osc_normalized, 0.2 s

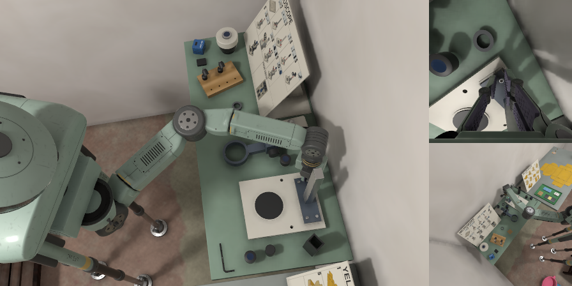R 806 275 49, 5 -8 -100, 96 -27 7, 16. Base. Camera 708 -187 1295, -18 39 -90, 97 21 -10

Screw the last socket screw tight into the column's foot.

[0.000, -0.009, 0.000, -0.027, 0.048, 0.636, 0.73, 0.000, 0.000, 0.000]
